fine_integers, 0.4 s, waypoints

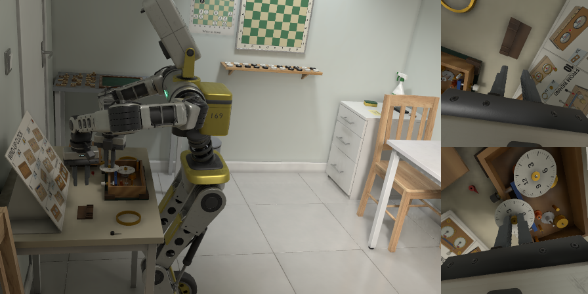R 309 -13 81, 0 0 -100, -97 25 0, 12. L 405 176 102, 0 0 -100, 99 17 0, 26. Base. Camera 330 1680 854, -24 -90 -37, -97 21 11
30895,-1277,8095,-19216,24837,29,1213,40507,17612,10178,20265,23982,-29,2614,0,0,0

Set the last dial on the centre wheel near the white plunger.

25088,4687,7600,-19226,24835,64,0,40525,17638,10156,20260,23979,-34,2614,-18,0,0
